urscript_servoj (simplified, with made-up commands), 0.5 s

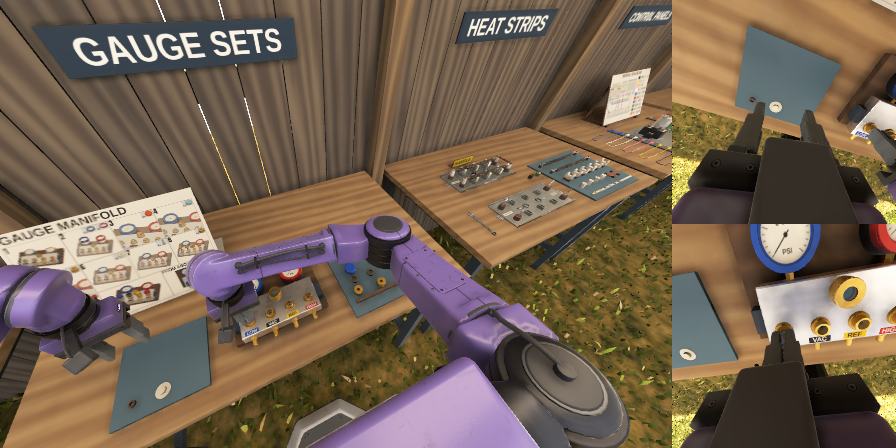R joints 78 6 92 90 -65 -111 117, 417 86 79, 0 0 -100, 6 -100 0, 6. L joints 128 72 50 121 68 98 -155, 427 306 143, 0 0 -100, 19 -98 0, 50. Torso joints 785. Base. Camera 124 -32 644, 64 -28 -72, -40 -92 0
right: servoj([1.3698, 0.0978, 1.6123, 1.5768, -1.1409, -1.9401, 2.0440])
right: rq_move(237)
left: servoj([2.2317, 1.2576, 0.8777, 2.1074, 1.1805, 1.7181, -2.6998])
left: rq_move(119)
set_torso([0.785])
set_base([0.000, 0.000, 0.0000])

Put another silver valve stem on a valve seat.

right: servoj([1.3839, 0.1010, 1.6280, 1.5852, -1.1137, -1.9655, 2.0595])
right: rq_move(194)
set_base([0.000, 0.000, -0.0002])
